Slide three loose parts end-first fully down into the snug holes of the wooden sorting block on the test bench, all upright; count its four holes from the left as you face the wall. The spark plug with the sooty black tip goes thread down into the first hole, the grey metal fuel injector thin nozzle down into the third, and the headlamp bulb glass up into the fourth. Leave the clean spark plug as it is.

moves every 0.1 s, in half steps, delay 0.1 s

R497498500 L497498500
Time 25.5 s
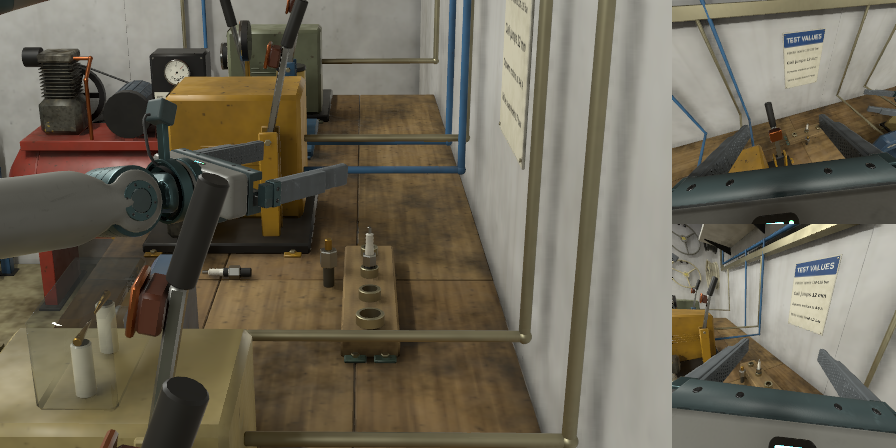C521 R489584526566507575575503434128e381566420 L454538640582550472472492404128e373543730

R497494500 L497492500
R497482500e504482501 L497480500e504484498
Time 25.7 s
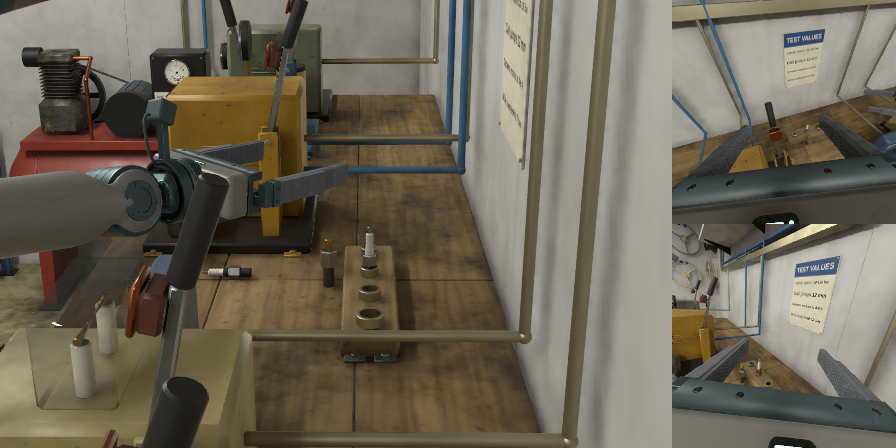C521 R489584526566507575575503434128e381566420 L454538640582550472472492404128e373543730

R497464500e504466501 L497462500e506470497
R496446502e504452501 L496448499e508456497
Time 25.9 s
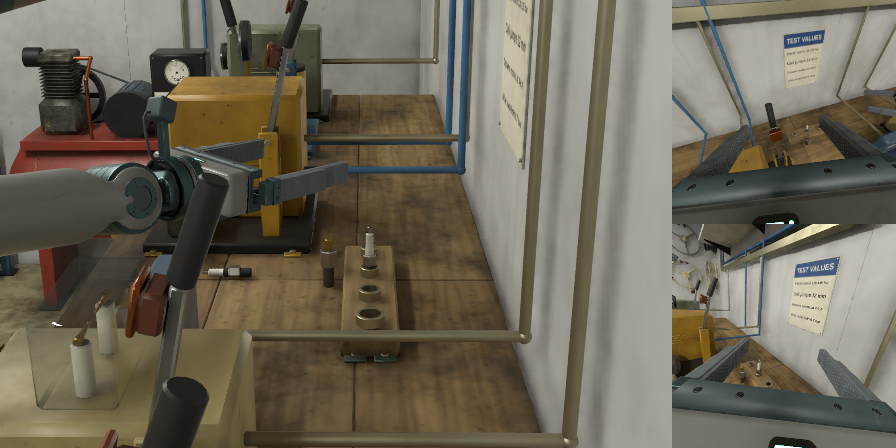C521 R489583526566507575575503434128e381565420 L454537640582550472473492404128e373543730

R496440502e504446501 L496442499e507450498
R496442502e504446501 L496444499e506448500
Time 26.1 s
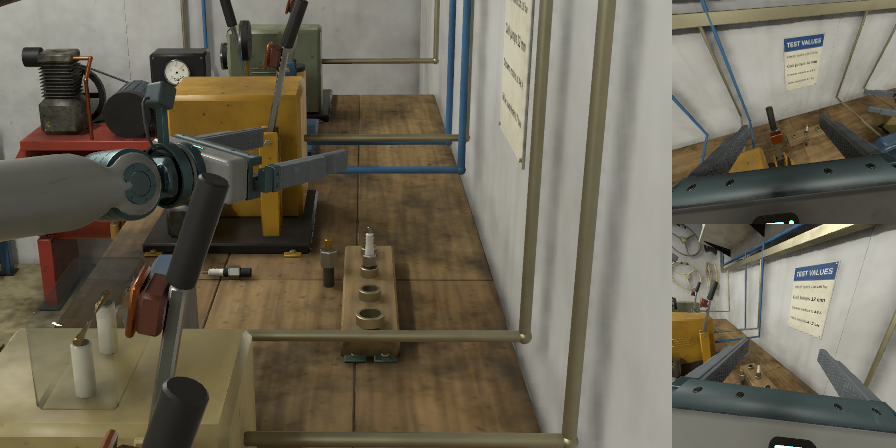C521 R489578526566507575575503434128e381562420 L453532640582550472472492404128e373539730

R497446500e504446501 L497446500e504450498
R497450500e503450503 L499450499e504454498
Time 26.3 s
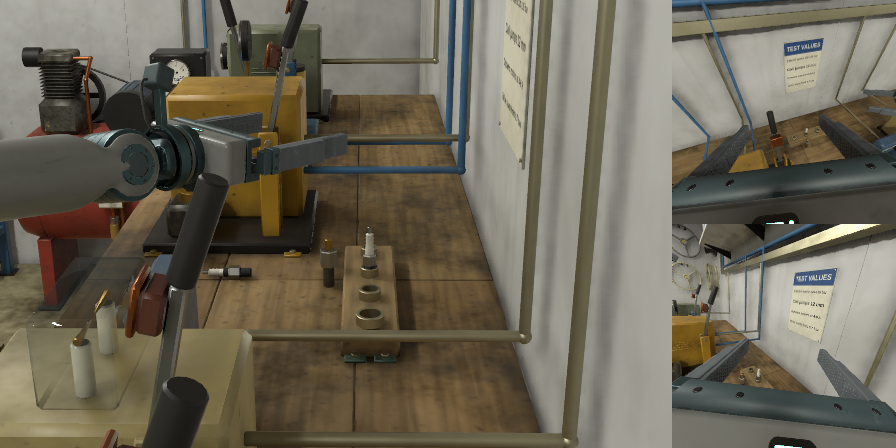C521 R489574526566507575575503434128e381558420 L453528640582550472473492404128e374535729

R497446500e503446503 L499446499e504450498
R497442500e503442503 L497444500e503446500
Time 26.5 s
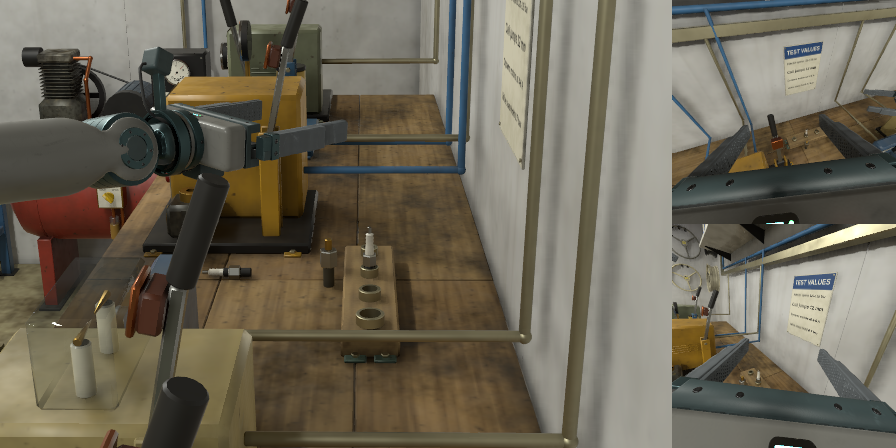C521 R489571526566507575575503434128e381554420 L453525640582550472473492404128e374531729

R496442502e504440504 L497444500e500444500
R496452502e504446504 L497452500e496446502
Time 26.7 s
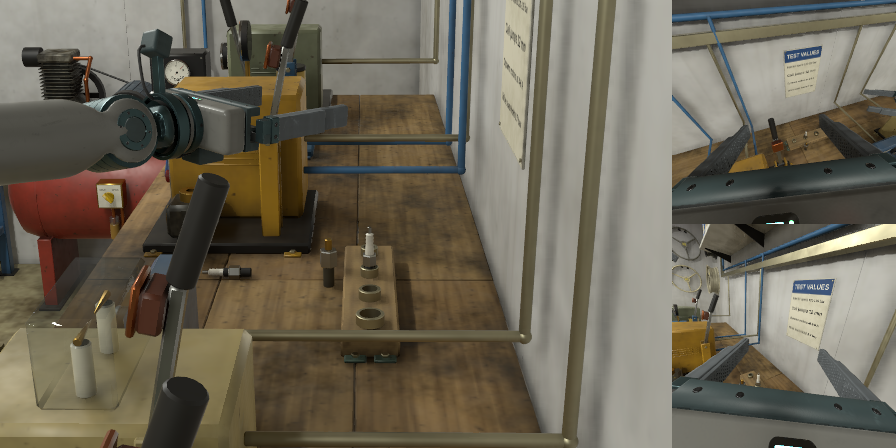C521 R489565526566507575575503434128e381549420 L454519640582550472472492404128e374527729

L497468500
hold
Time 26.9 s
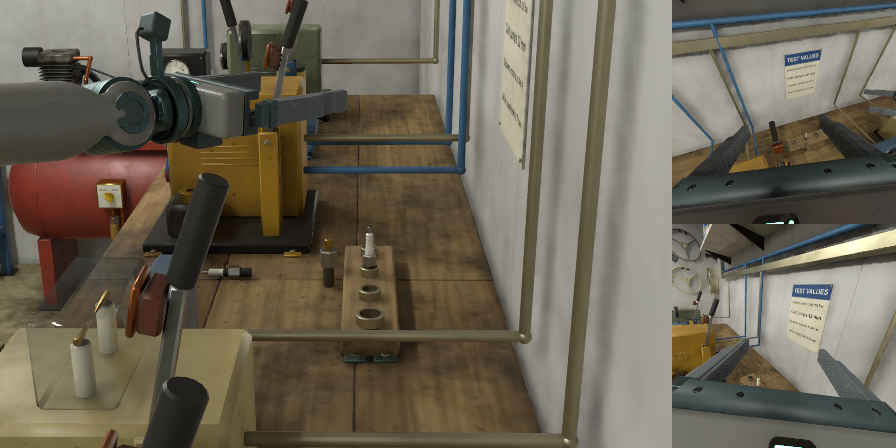C521 R489562526566507575575503434128e381545420 L454516640582550472472492404128e373522730

hold
hold
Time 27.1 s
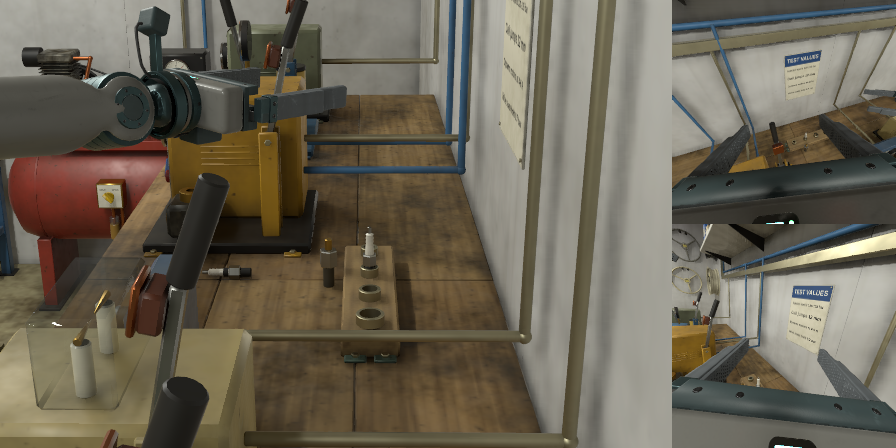C521 R489561526566507575575503434128e381543420 L453515640582550472473492404128e373520730

hold
hold
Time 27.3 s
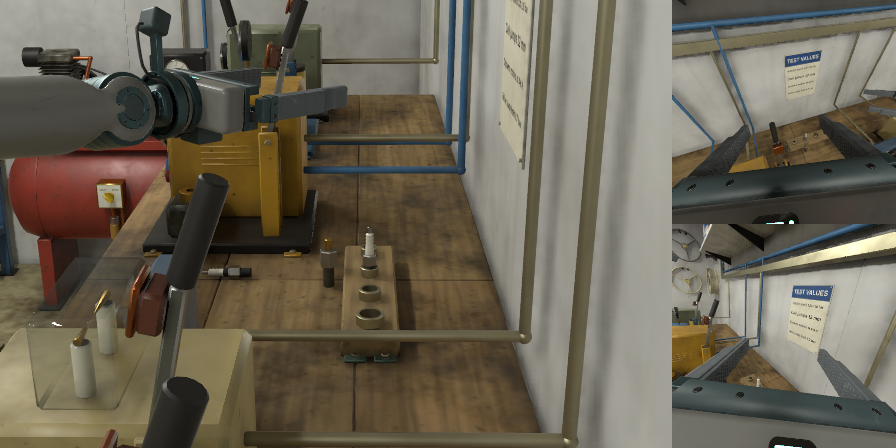C521 R489561526566507575575503434128e381543420 L454515640582550472473492404128e373520730

R493502523503494511460
R487508545507486522460e549428520
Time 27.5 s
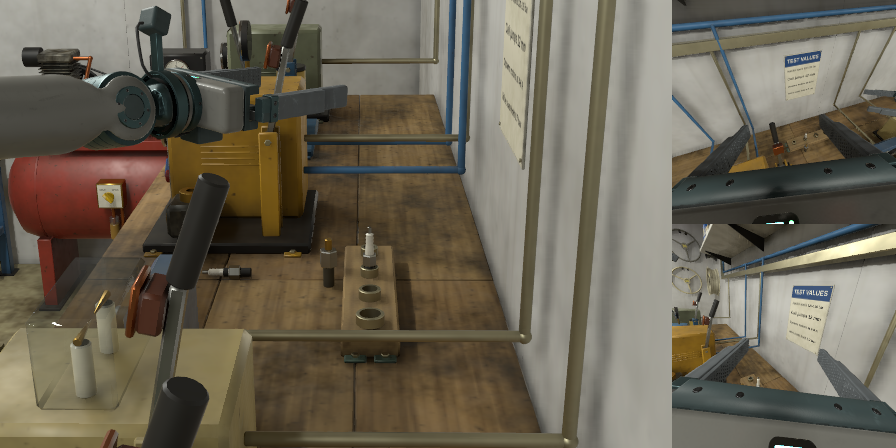C521 R489561526566507575575503434126e381543420 L454515640582550472473492404128e373520730

R485514562513482536460e567398531
R482522567521478551460e574384543 Le503502500
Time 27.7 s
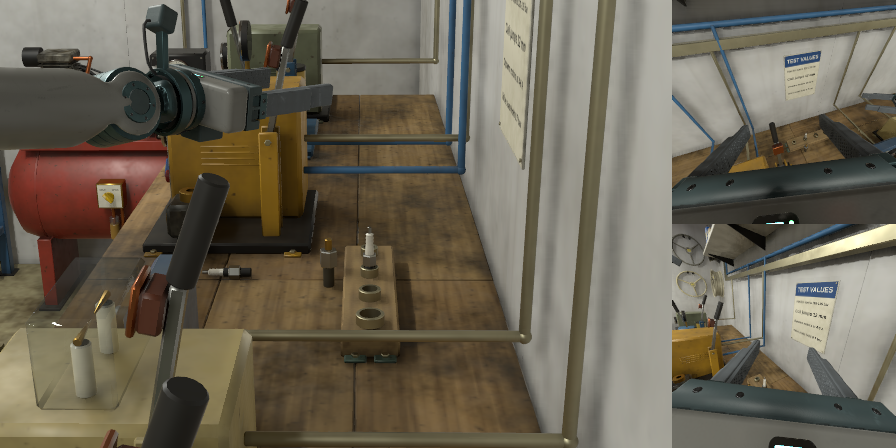C521 R488562530562509578577509437088e384539421 L453514640582550472473492404128e373520730

R479524568529480564460e575388551
R476522565535482569500e572408557
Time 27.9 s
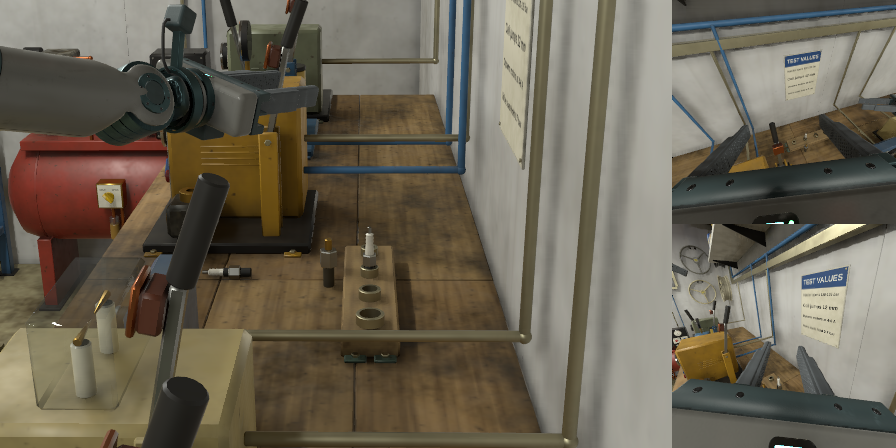C521 R487564536556513582578524443037e389531423 L454515640582550472473492404128e373520729

R474520565542486570500e567442558
R475518566546490568500e559476554
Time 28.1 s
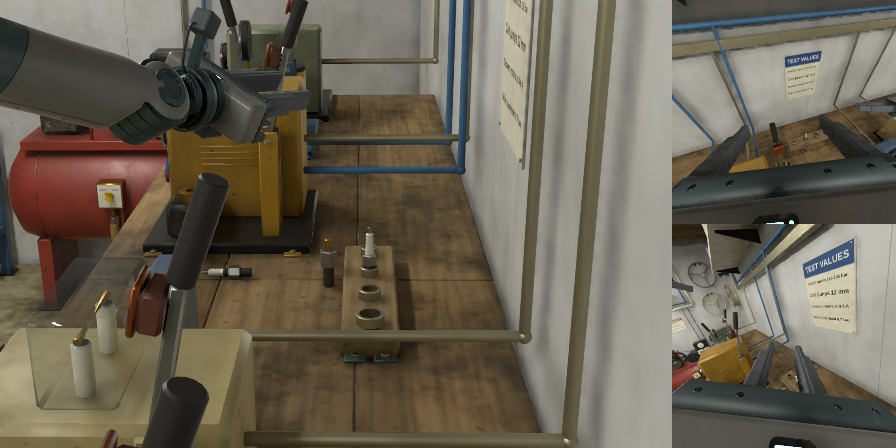C521 R485565541549514586574545450037e395522427 L454515640582550472473492404128e373519730

R479514568550494567500e550510546
R482514567553500567500e543536539
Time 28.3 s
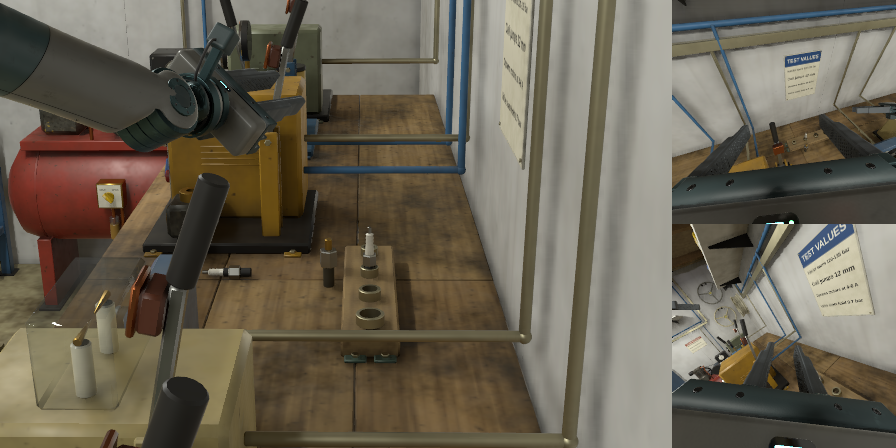C521 R484567545545513588568560457037e399520432 L453515640582550472473492404128e373520730

R485516564553504567500
R488516564554510565500
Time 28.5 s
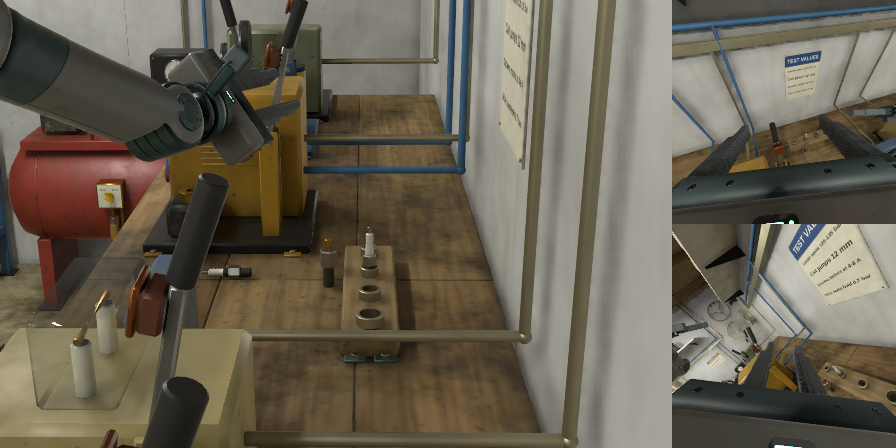C521 R482568552542507590551580470037e403521435 L454515640582550472473492404128e373519730

R489516566553514564500
R491520567549518566500
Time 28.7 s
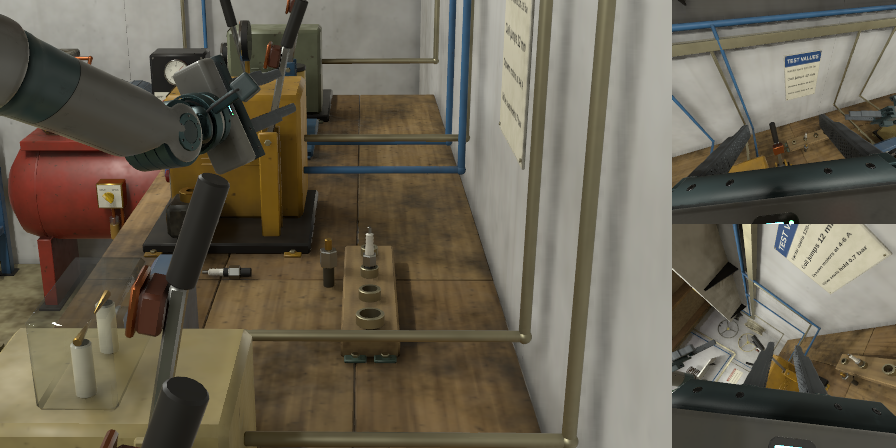C521 R482570558544501590535592482037e405526437 L454515640582550472473492404128e373519730

R491526573547520567500e522584536
R490534577543522569500e529574548
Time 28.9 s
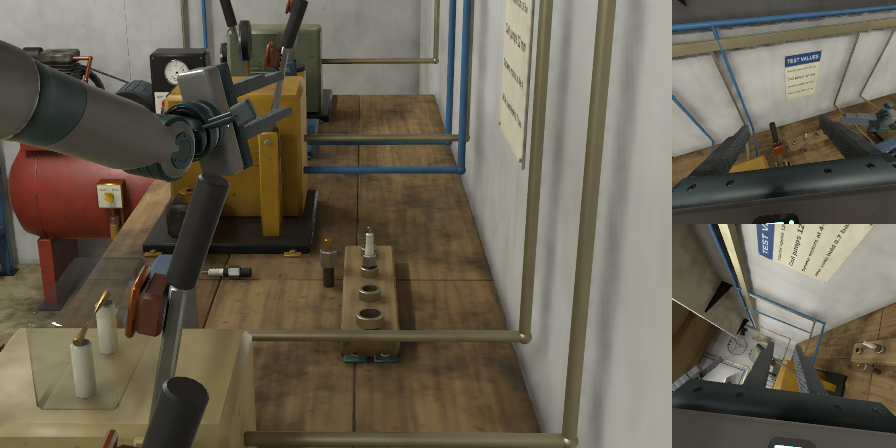C521 R481571562547498588521597490037e407534439 L454515640582550472473492404128e373519730

R489540581540526569500e541552562
R490548580534530566500e551534575
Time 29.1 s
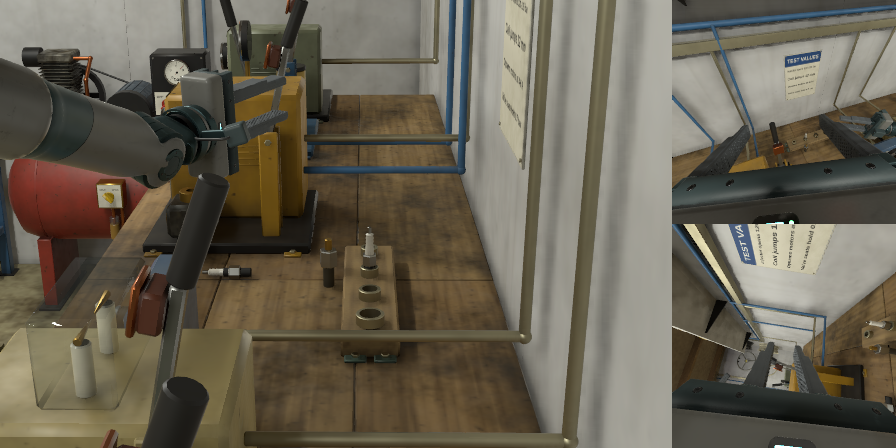C521 R481573568552497585502600502037e409540442 L454515640582550472473492404128e373520730

R490554580530536565500e558524591
R487564577526542564500e563522606
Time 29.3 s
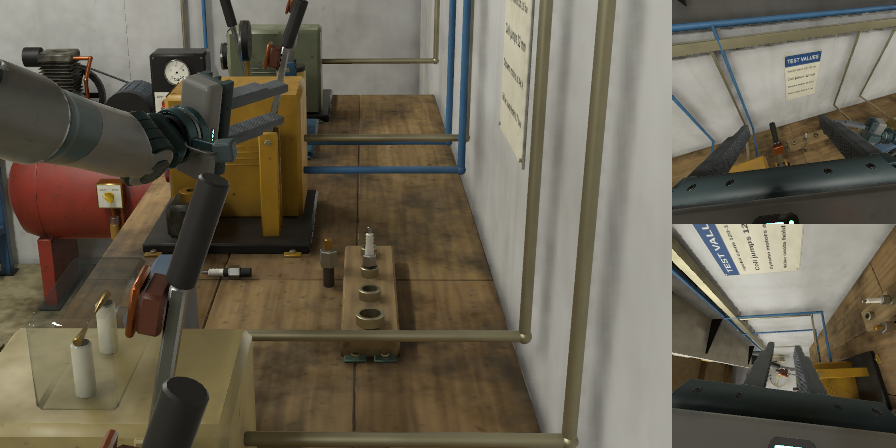C521 R480577576561499579480597516037e412543448 L454515640582550472473492404128e373520730

R482572573522550563500e564528623
R478580569519558560500e559546637
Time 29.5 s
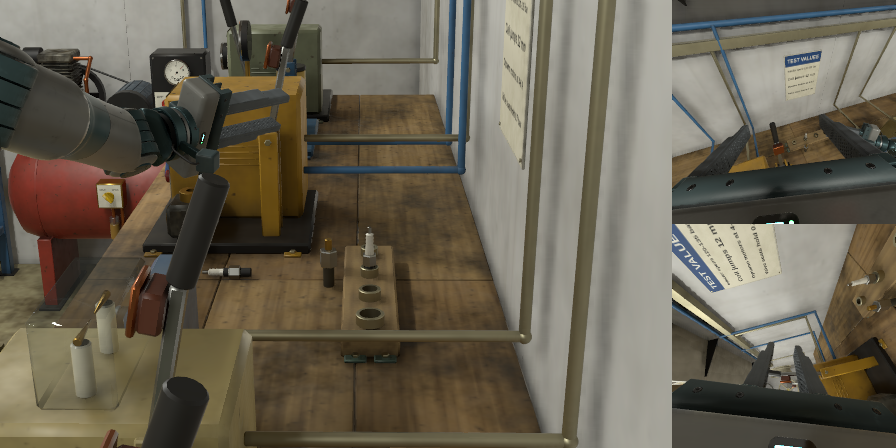C521 R479582583569505572466590527037e417545455 L454515640582550472473492404128e373520730

R472584564517562556500e549566649
R465588557520564553500e532588653
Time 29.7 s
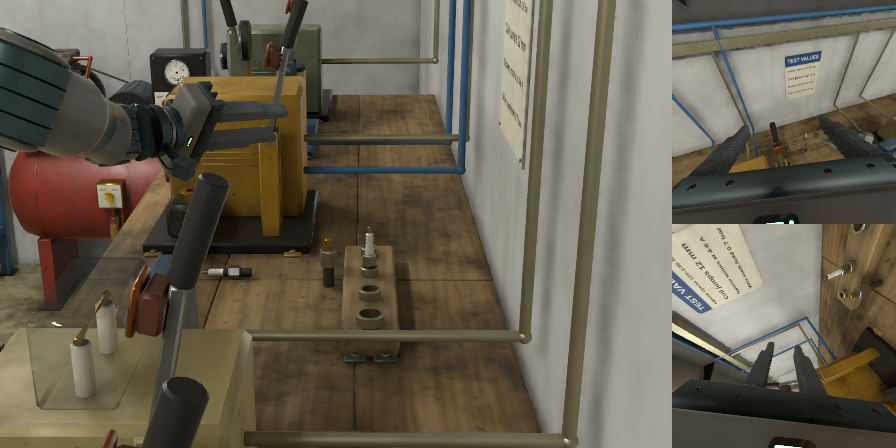C521 R478589589578513561457582538037e422548465 L454515640582550472473492404128e373520730

R457590547522566550500e512608651
R451590536531566547500e491620641
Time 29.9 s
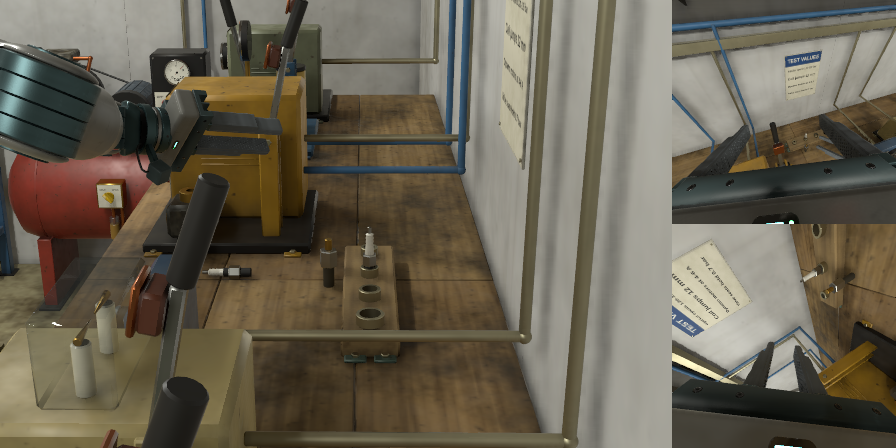C521 R476594592583520551454575546037e425554477 L454515640582550472473492404128e373520730

R448590528536564543500
R443590521542564540500
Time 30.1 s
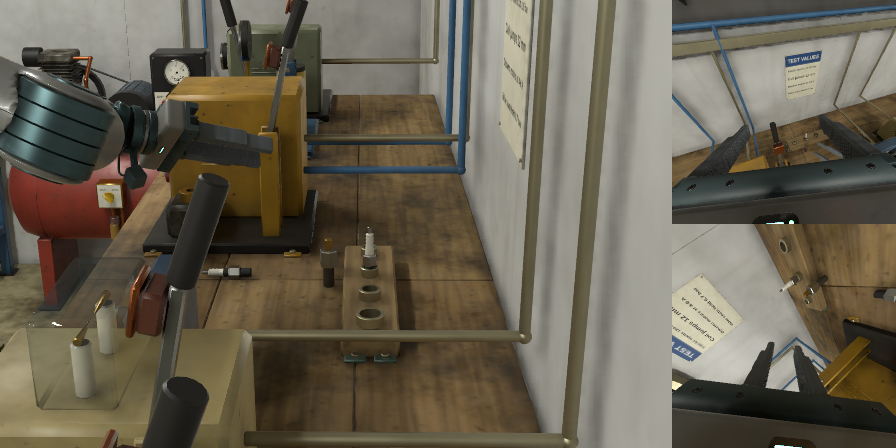C521 R472603597589530534454562563037e425563489 L454515641582550472473492404128e373520730

R443590516545562540500
R440590513546562539500e435616592
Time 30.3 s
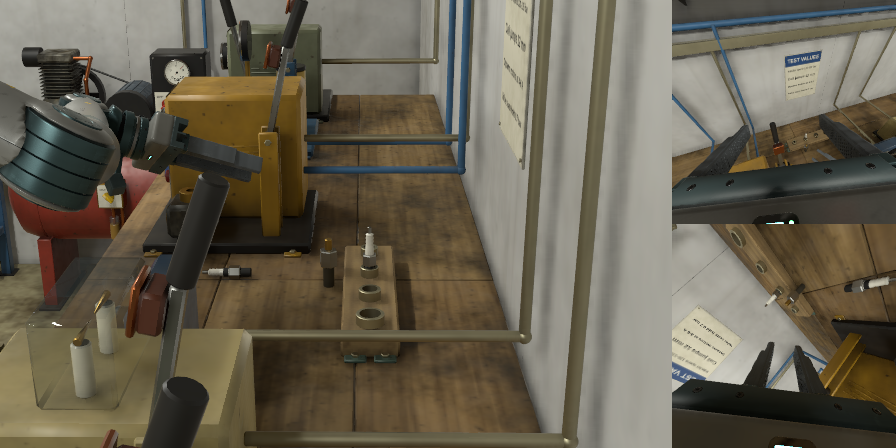C521 R468611599590537523460549577037e422574498 L454515640582550472473492404128e373520730

R438592512547560537500e431606583
R437592513547560537500e425598577
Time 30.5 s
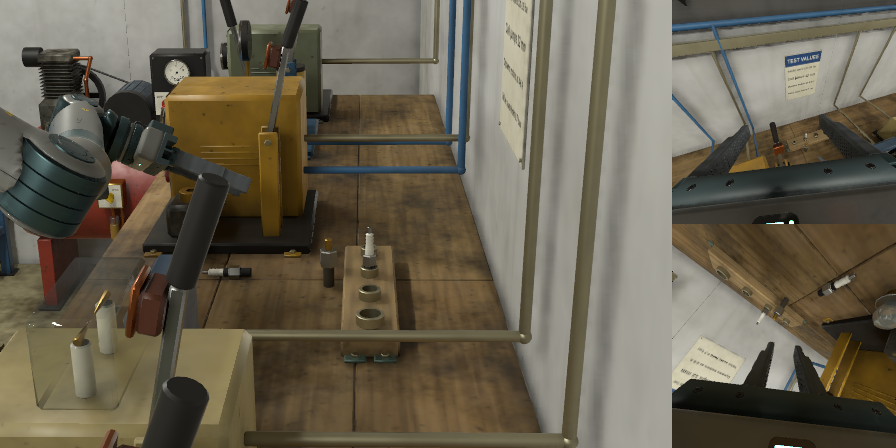C521 R463618600588545513470534589037e417584505 L454515640582550472473492404128e373520730

R438590512546556536500e423590568
R444580508543552533500e428576556
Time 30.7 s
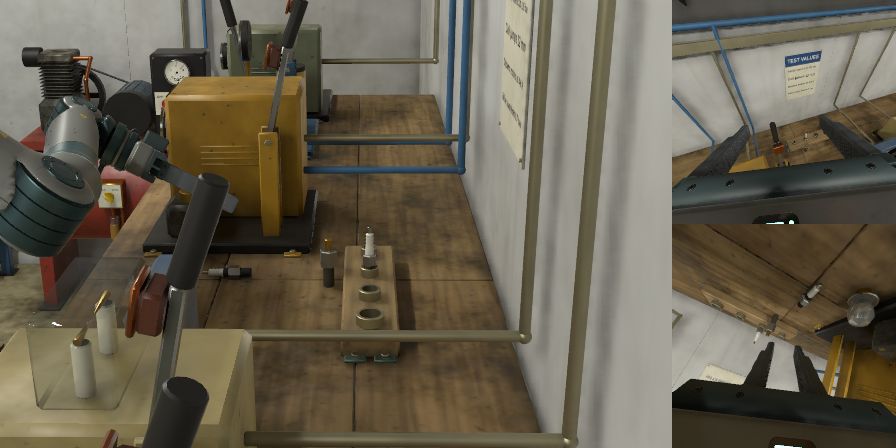C521 R458626601585553505482520596037e411592512 L454515640582550472473492404128e373520730

R454564507532542527500
R469540502521526516500
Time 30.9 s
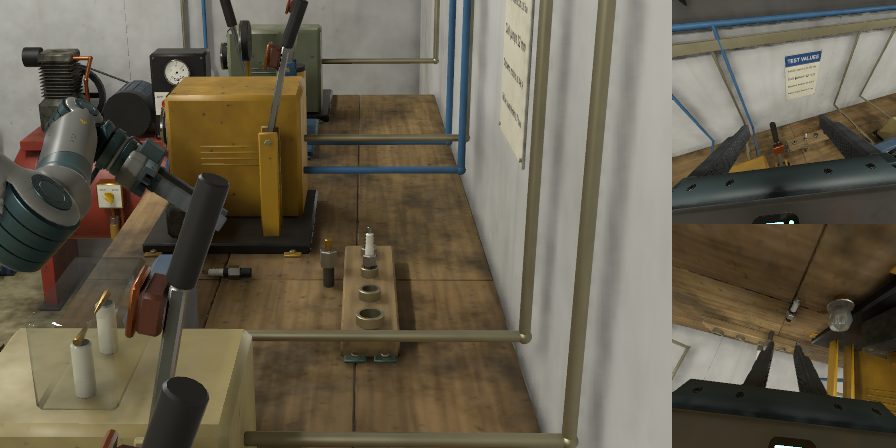C521 R454632602580560500495507600037e405599517 L454515640582550472473492404128e373520730

R483518501
R493506499506504503500
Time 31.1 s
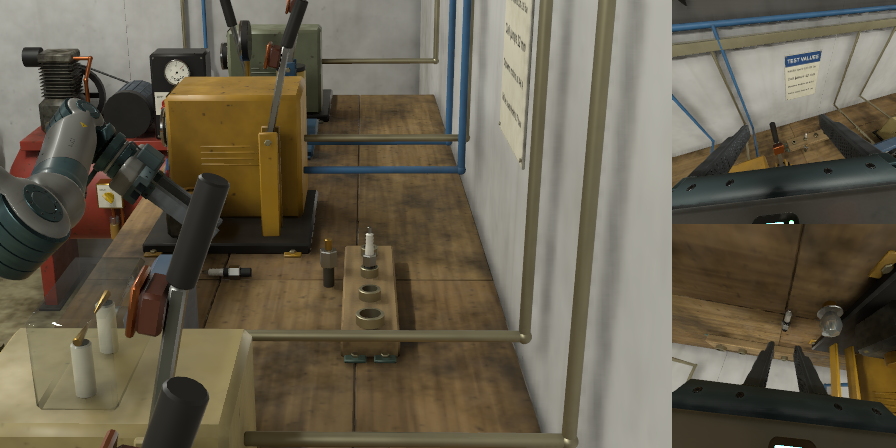C521 R451636602577564497502501600037e401602520 L454515640582550472473492404128e374520729

hold
hold
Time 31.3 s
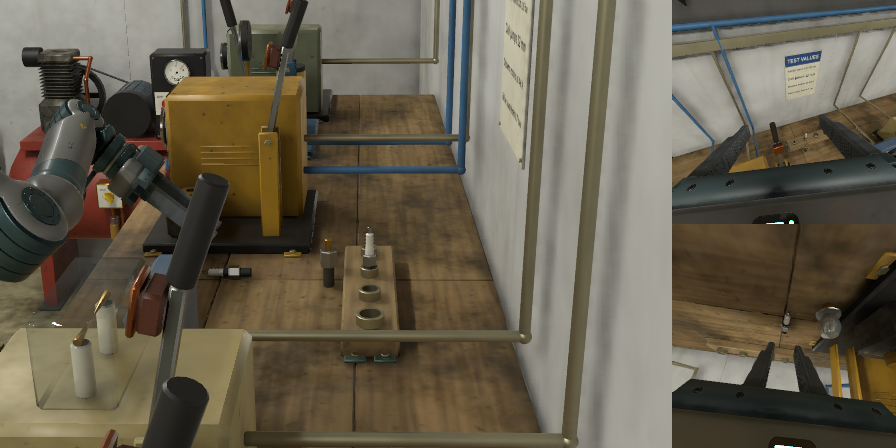C521 R451636602577564497503500600037e400603520 L454515640582550472473492404128e374520729

R497498497500500500500
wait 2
R499498499
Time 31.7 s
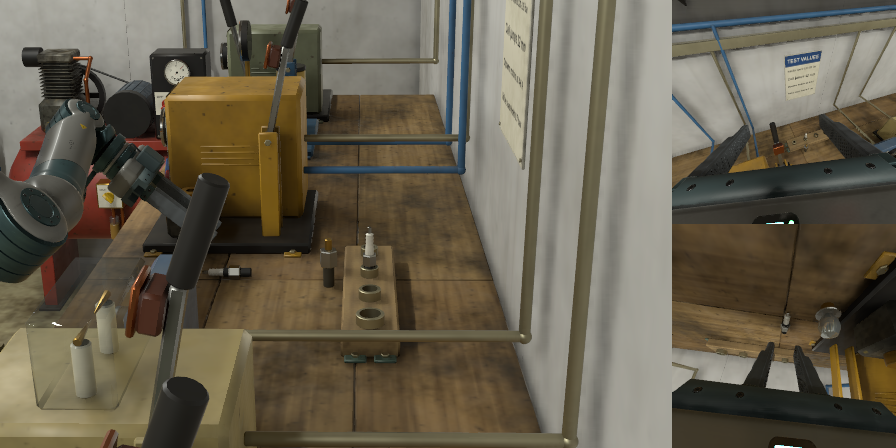C521 R451636602576565498503500600037e400603520 L454515640582550472473492404128e374520729

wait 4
R497496497
R496494496
hold
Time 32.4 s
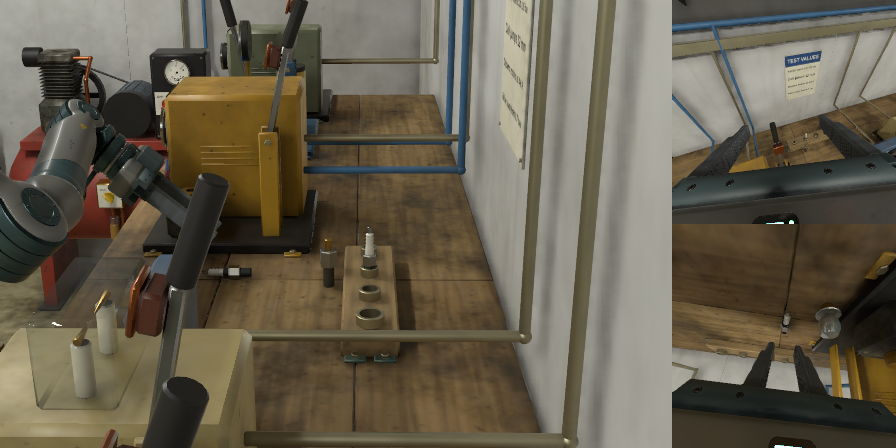C521 R451636602576565498503500600037e400603520 L454515640582550472473492404128e374520729

hold
hold
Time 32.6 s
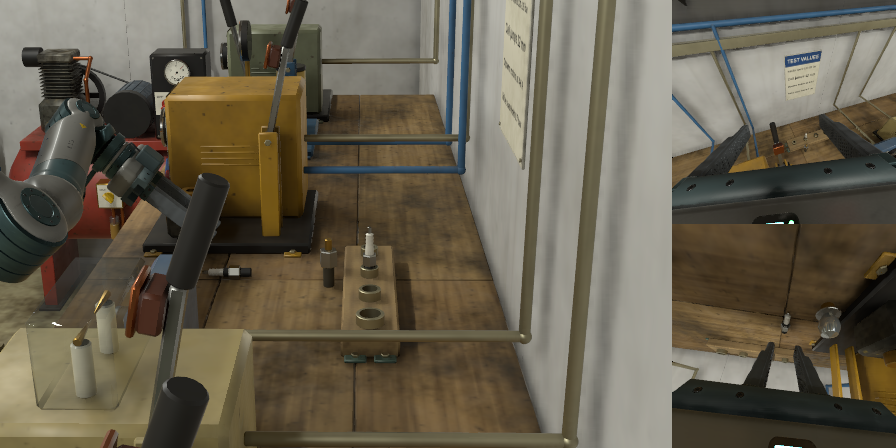C521 R451636602576564498503500600037e400603520 L454515640582550472473492404128e374520729

R500520497
R501542496
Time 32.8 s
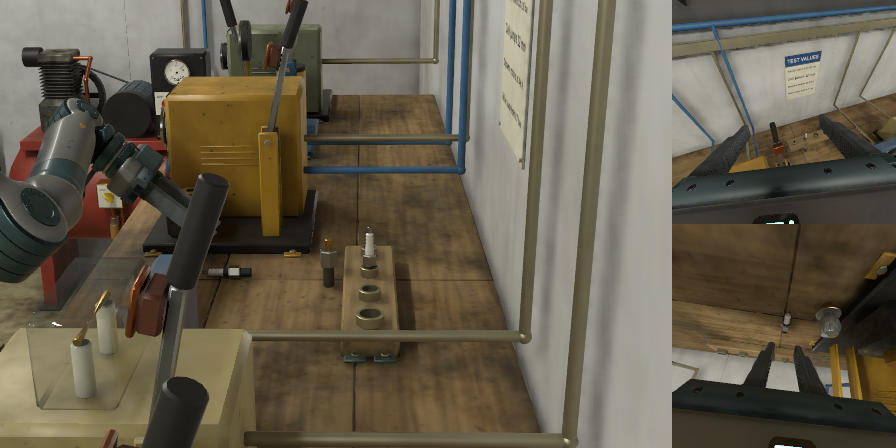C521 R451636602576564498503500600037e400603520 L454515640582550472472492404128e374520729

R503568494e483516495
R504580496e483518495
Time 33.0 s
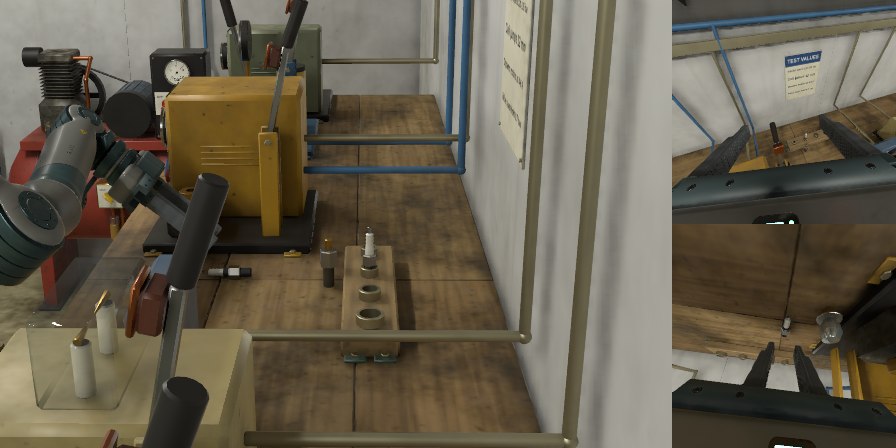C521 R451640602576564497503500600037e399604519 L454515640582550472473492404128e374520729

R504572496
R503554497
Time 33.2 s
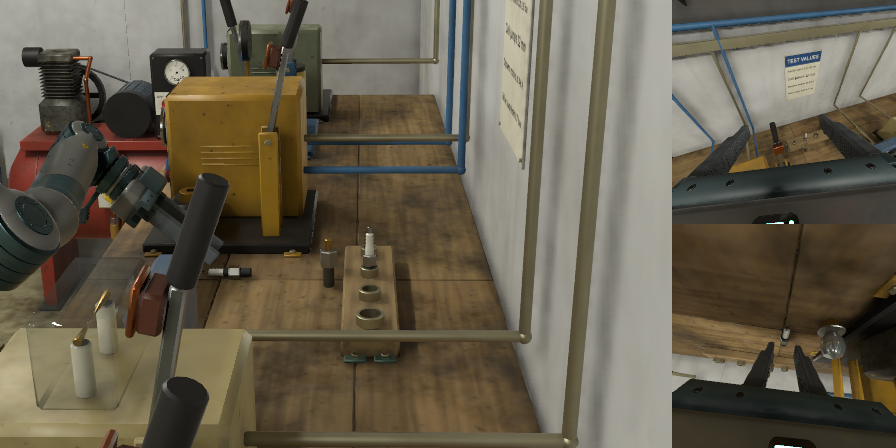C521 R452645602576564497503500600037e398606519 L454515640582550472473492404128e374520729

R501530499
hold
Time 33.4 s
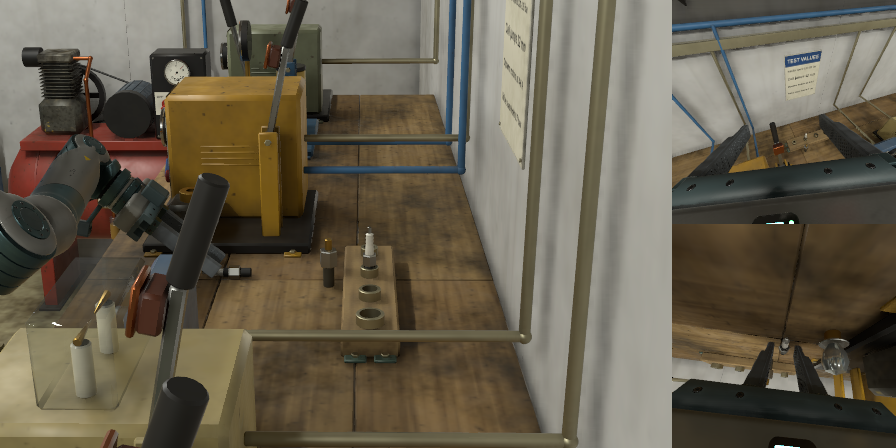C521 R452651602577564497503500600037e397607519 L454515640582550472473492404128e374520729

hold
hold
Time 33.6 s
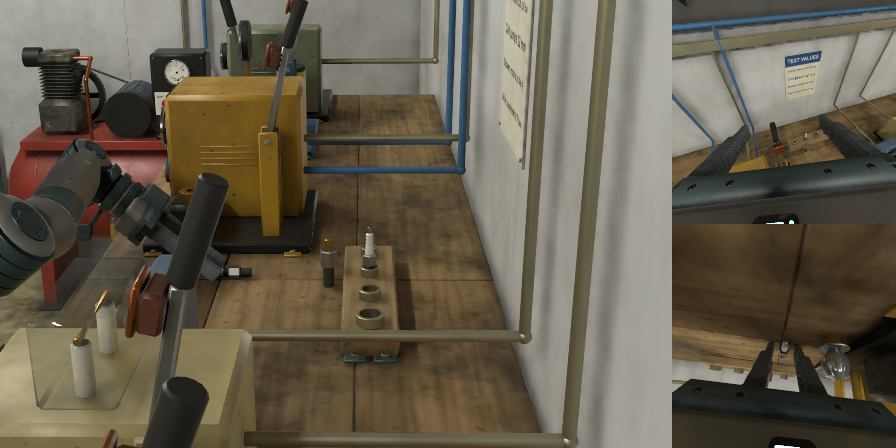C521 R452652602576564497503500600037e396607519 L454515640582550472473492404128e374520729

R499500499
hold
hold
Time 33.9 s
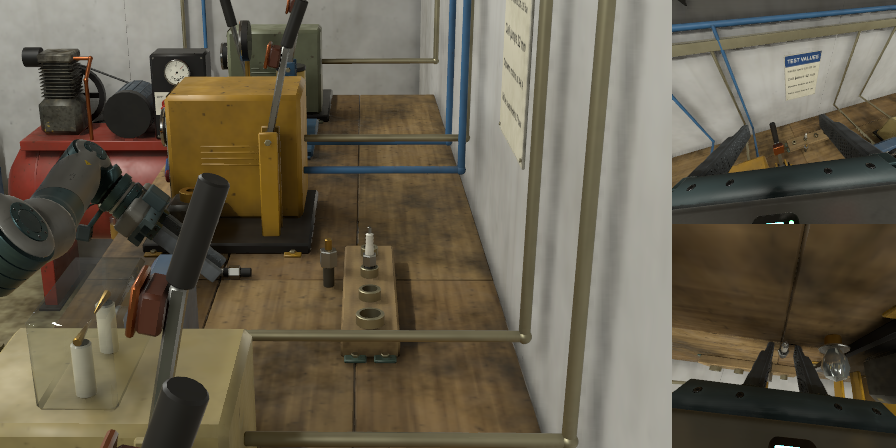C521 R452652602576564497503500600037e396607519 L454515640582550472472492404128e374520729

hold
R504502498
R510506498
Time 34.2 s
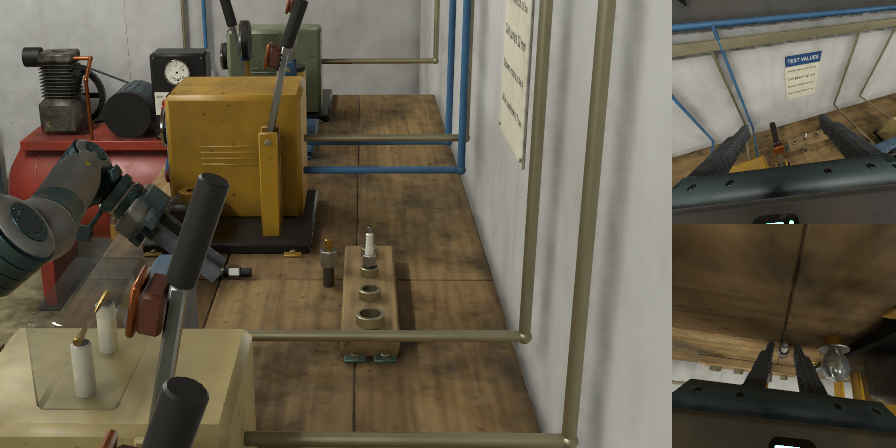C521 R452652602576564498503500600037e396608519 L454515640582550472472492404128e374520729

R511506497
R507502498
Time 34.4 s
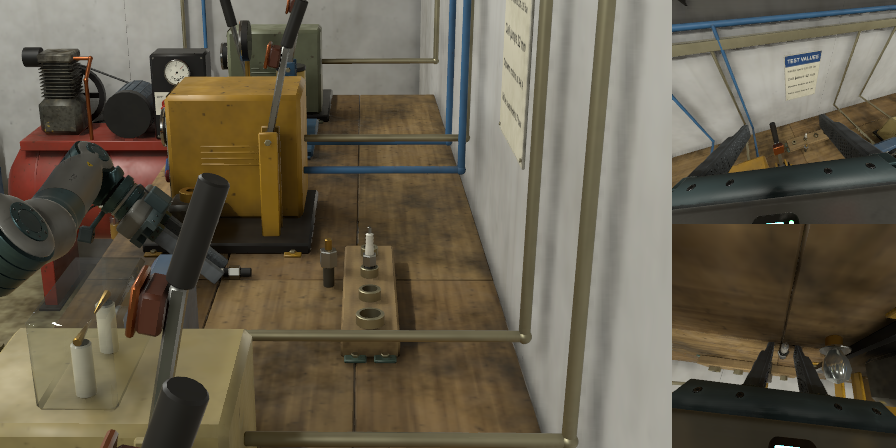C521 R453653602576564497503500600037e396607519 L454515640582550472472492404128e374520729

hold
hold
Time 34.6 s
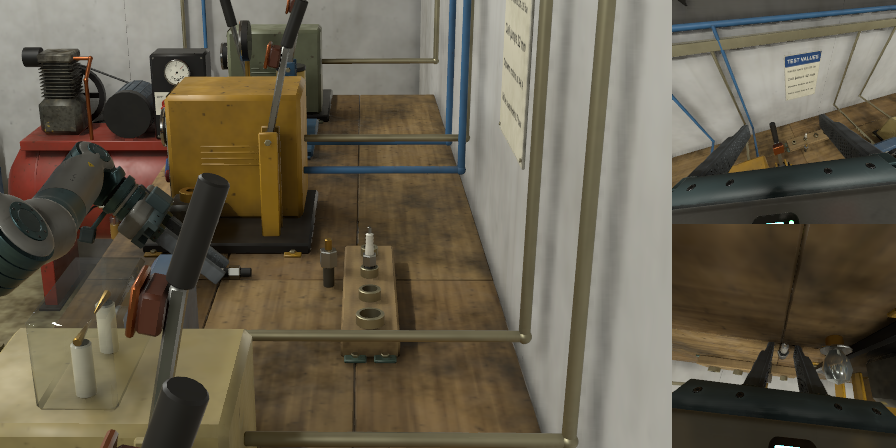C521 R454653602576565498503500600037e396607519 L453514640582550472472492404128e374520729

hold
hold
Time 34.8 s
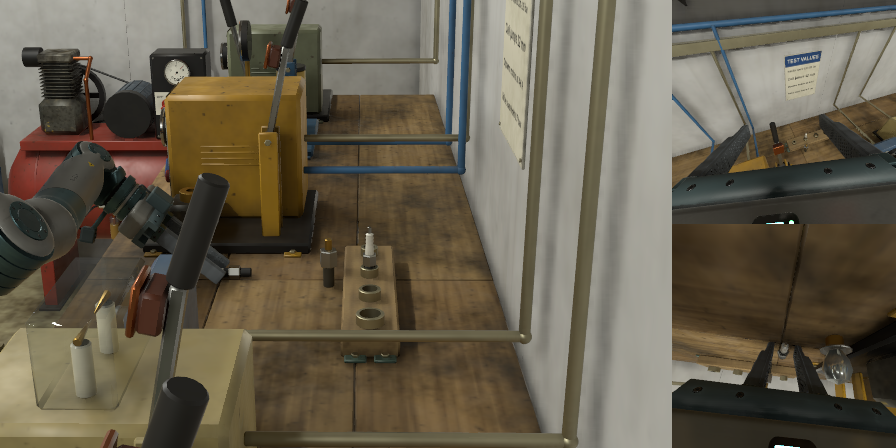C521 R454653602576565498503500600037e396607519 L453515640582550472473492404128e374520729

hold
R503502497500500500464
hold
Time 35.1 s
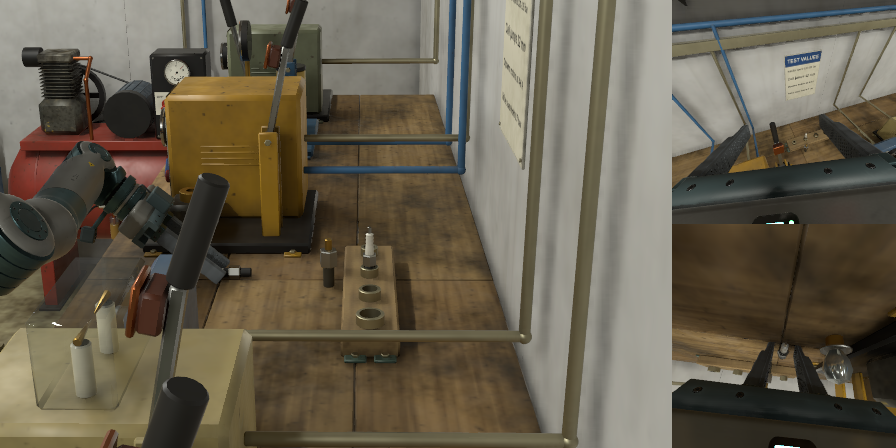C521 R454653602576565497503500600037e396607519 L454515640582550472473492404128e374520729

hold
hold
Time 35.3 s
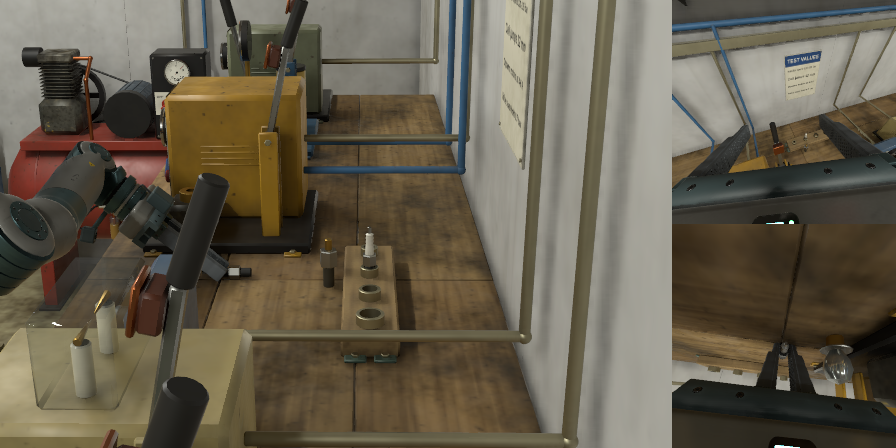C521 R454653602576565497503500600012e396607519 L454515640582550472472492404128e374520729

R500498497
R500478497
R503452497499498499500e520482499
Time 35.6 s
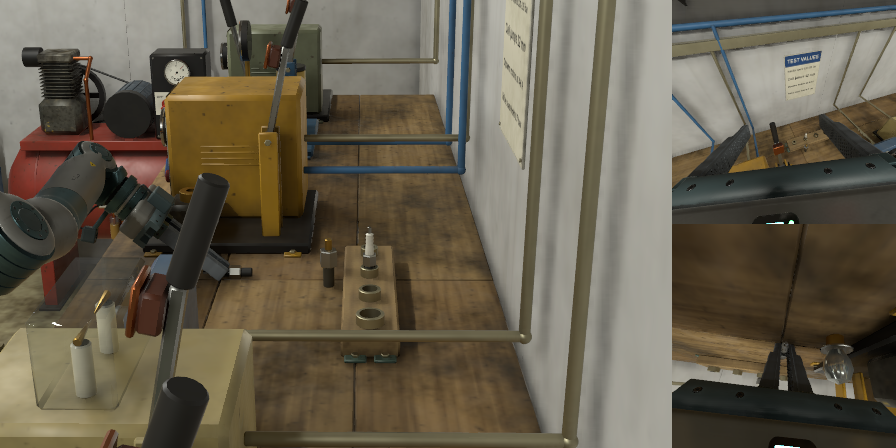C521 R454653602576565497503500600012e396607519 L454515640582550472472492404128e374520729

R507416498493492499500e537466498
R513394498484484499500e552450499
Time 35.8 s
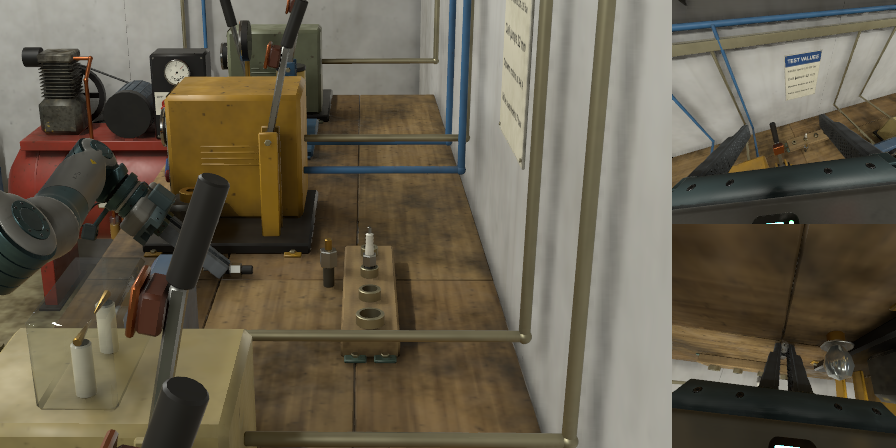C521 R455651602576565498503500600012e397607519 L454515640582550472472492404128e374520729

R515396498469470502500e565434500
R520408499453458504500e574422499
